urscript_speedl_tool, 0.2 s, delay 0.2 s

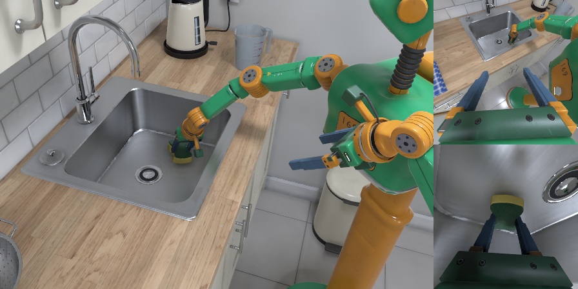R -76 959 1102, -26 88 40, -94 -14 -30, 41. L 204 519 604, -42 68 60, 72 -15 68, 80. Camera 997, 3 65 76, 100 -5 0

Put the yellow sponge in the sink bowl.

speedl(in_tool([0.000, 0.000, 0.000, 0.00, 0.00, 0.00]), a=5) # right
rq_move(12) # right
speedl(in_tool([0.000, 0.000, 0.000, 0.00, 0.00, 0.00]), a=5) # left
rq_move(0) # left
